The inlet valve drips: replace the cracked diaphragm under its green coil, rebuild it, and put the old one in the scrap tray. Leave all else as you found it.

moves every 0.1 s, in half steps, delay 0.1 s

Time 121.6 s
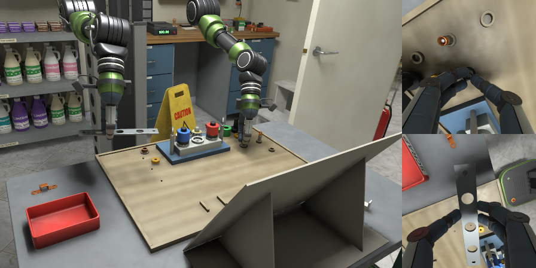C527 R451598435491600503474494596022t500480644i512519646m488519647e408545526 L545624484500600500500500400002t500510646i512492647m488492647e506541575

L499500503t500495498i500505498m500504498
Lt500492496i500507496m500506497
Lt500491496i500508496m500507497
Lt500491496i500509496
Lm500508497
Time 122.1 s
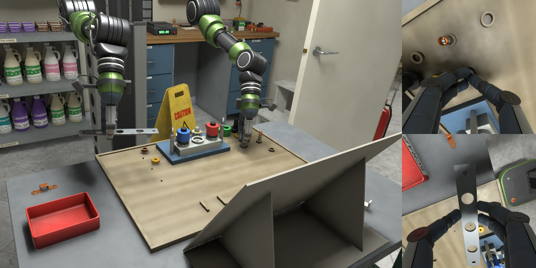C527 R451598435491600503474494596022t500480644i512519646m488519647e408545526 L545624484500600500500500400000t500508645i512493647m488493646e506541575

L499496503
L499472503
L498442501t500492497i500508497m500507497
L493406499t500494498i500507497m500505498
L483386497
L461380489t500493497i500508497m500506498
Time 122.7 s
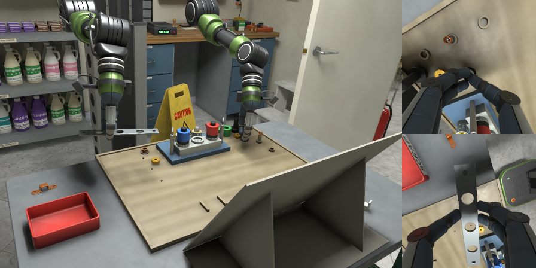C527 R451598435491600503474494596022t500480644i512519646m488519647e408545526 L545615484500600500499500400000t500508645i512493647m488493646e504542577

L437390478t500492496i500508496m500507497
L409416468t500490496i500509496
L391444459
L378470455t500492496i500508496m500506497
L377490453t500494497i500506497m500505498
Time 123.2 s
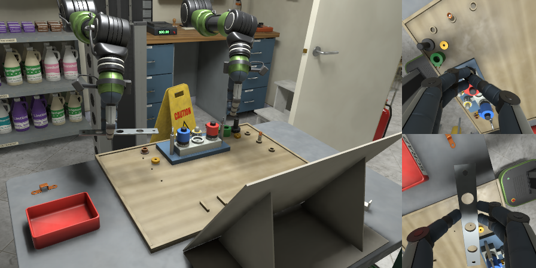C527 R451598435491600503474494596022t500480644i512519646m488519647e408545526 L533595480500600500500500400000t500508645i512494647m488494647e499543577

L390526460
L412558469
L446572483t500493497i500507497
L474566493t500492496m500506497
L492542502t500491496i500508496m500507497
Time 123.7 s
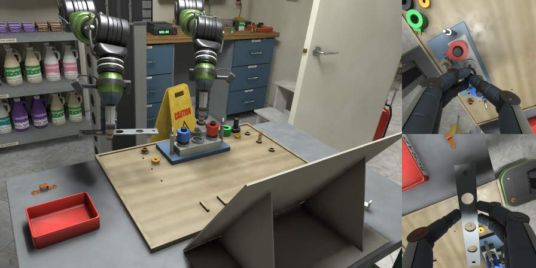C527 R451598435491600503474494596022t500480644i512519646m488519647e408545526 L509599470500600501499501400000t500508645i512494647m488494647e493542572

Lt500492496m500506497
Lt500494497i500506497m500505497
hold
Lm500505498
L501500502
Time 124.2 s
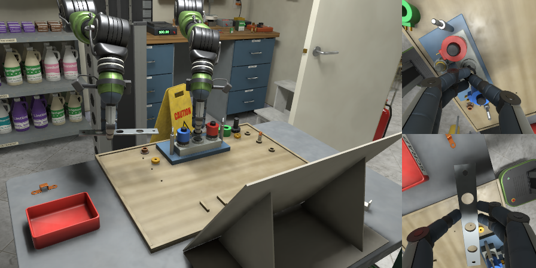C527 R451598435491600503474494596022t500480644i512519646m488519647e408545526 L507606469500600500499500400000t500508645i512494647m488494646e492542572

L501506502
L503512501
L502518504
L502524504
L500524504
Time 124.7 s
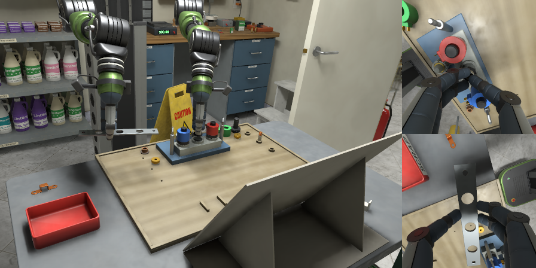C527 R451598435491600503474494596022t500480644i512519646m488519647e408545526 L507608469500600500500500400000t500508645i512494647m488494646e492542572

L501520502
L501518502
L499514503
L499510503
hold
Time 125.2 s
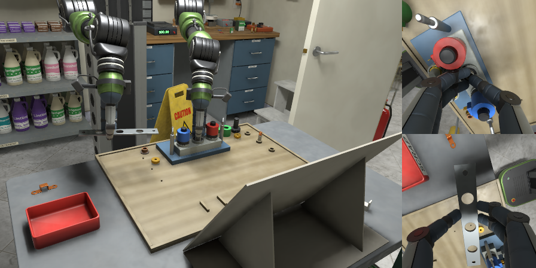C527 R451598435491600503474494596022t500480644i512519646m488519647e408545526 L508613469500600500500500400000t500508645i512494647m488494646e493541571

hold
hold
Lt500495498i500505498m500504498
Lt500503500i500497499m500496499
Lt500511501i500489500m500488500
Lt500514501i500486500m500486500
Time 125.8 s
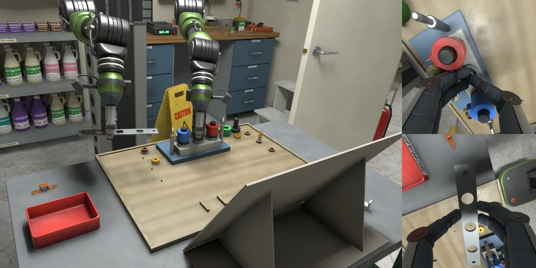C527 R451598435491600503474494596022t500480644i512519646m488519647e408545526 L508614469500600500500500400000t500509644i512492646m488492646e493541571

Lt500514501m500489501
Lt500507500
Lt500502500
hold
L499486503
L501464502
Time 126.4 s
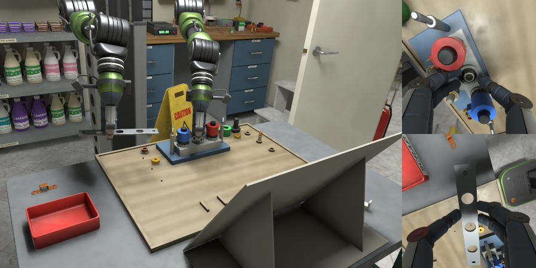C527 R451598435491600503474494596022t500480644i512519646m488519647e408545526 L508614469500600500499500400026t500523645i512479647m488480647e493541571

L507436505502500499500
L520412512504500500500
L543410523
L569428534507500501500
L593462545
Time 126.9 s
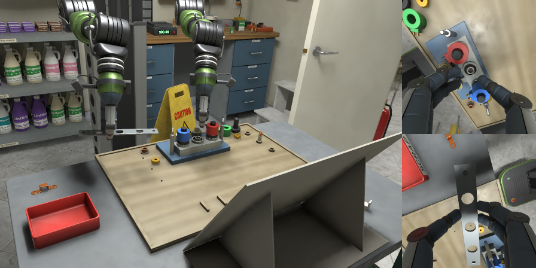C527 R451598435491600503474494596022t500480644i512519646m488519647e408545526 L511600471500600501499501400026t500523645i512479647m488480647e493542573

L603494548506502499500
Rm500479491 L607518551506502499500
L607528551
L604534550504500500500
L604540550504500500500
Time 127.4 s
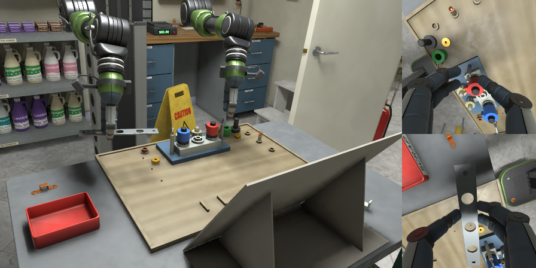C527 R451598435491600503474494596022t500480644i512519646m488519647e408545525 L530598480500600506499506400026t500523645i512479647m488480647e500542576

L599546548504500500500
L593554545504500498500
L575556536504500498500
L549552525
L524538512502500499500
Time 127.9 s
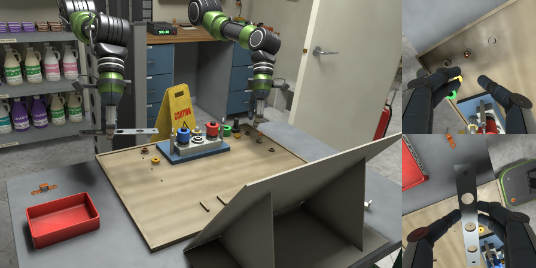C527 R451598435491600503474494596022t500480644i512519646m488519647e408545526 L554610491500600509499509400026t500523645i512479647m488480647e508541576

hold
hold
hold
hold
L499526503t500496500i500505500m500505500
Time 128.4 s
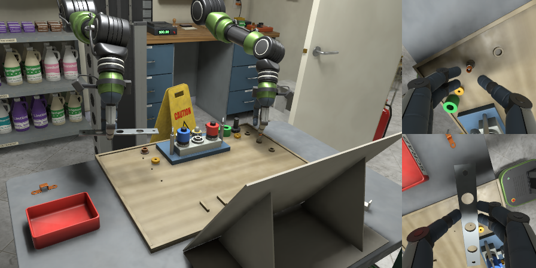C527 R451598435491600503474494596022t500480644i512519646m488519647e408545526 L557615492500599510499510401026t500523645i512479647m488480647e510540575

L499552503500498500500
L497554504t500496500i500505500m500505500
L499536503t500496500i500505500m500505500
Lt500496500i500505500m500505500
Lt500496500i500505500m500505500
